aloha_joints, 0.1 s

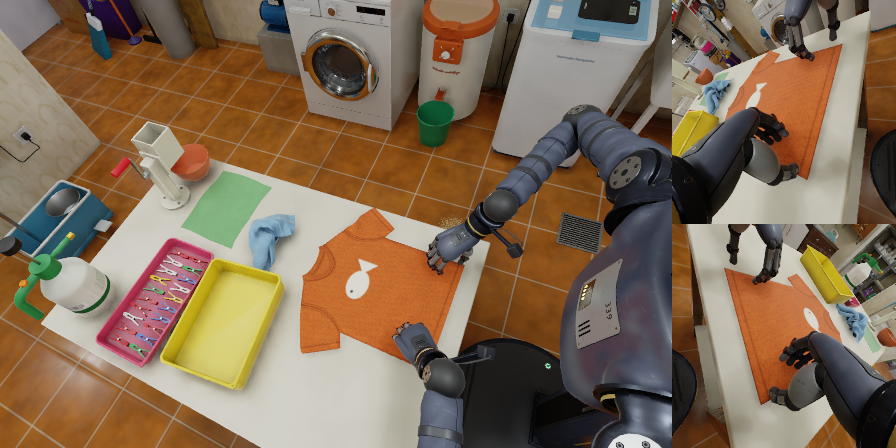R joints 22 63 -57 138 33 -56 31, 352 -157 919, 0 0 -100, 76 65 0, 44, tips 15 17 124, 21 76 125, 4 76 125, -12 77 122, -27 79 109. L joints 52 51 -85 131 34 -56 38, 370 78 919, 0 0 -100, -65 76 0, 44, tips 15 -17 125, 21 -77 125, 4 -76 125, -12 -77 122, -27 -79 109. Torso joints 778. Base. Camera 357 332 1879, 29 -45 -84, -92 -36 -12
[0.901, 0.889, -1.487, 2.295, 0.589, -0.980, 0.665, 0.46, 0.015, -0.017, 0.125, 0.021, -0.077, 0.125, 0.004, -0.076, 0.125, -0.012, -0.077, 0.122, -0.027, -0.079, 0.109, 0.390, 1.103, -0.987, 2.401, 0.567, -0.982, 0.544, 0.46, 0.015, 0.017, 0.124, 0.021, 0.076, 0.125, 0.004, 0.076, 0.125, -0.012, 0.077, 0.122, -0.027, 0.079, 0.109, 0.778, 0.000, 0.000, 0.000]

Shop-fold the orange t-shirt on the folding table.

[0.893, 0.884, -1.490, 2.284, 0.577, -0.973, 0.665, 0.47, 0.015, -0.017, 0.125, 0.021, -0.077, 0.125, 0.004, -0.076, 0.125, -0.012, -0.077, 0.122, -0.027, -0.080, 0.109, 0.382, 1.101, -0.991, 2.391, 0.558, -0.971, 0.542, 0.46, 0.015, 0.017, 0.124, 0.021, 0.077, 0.125, 0.004, 0.077, 0.125, -0.012, 0.078, 0.122, -0.027, 0.080, 0.109, 0.778, 0.000, 0.000, 0.000]
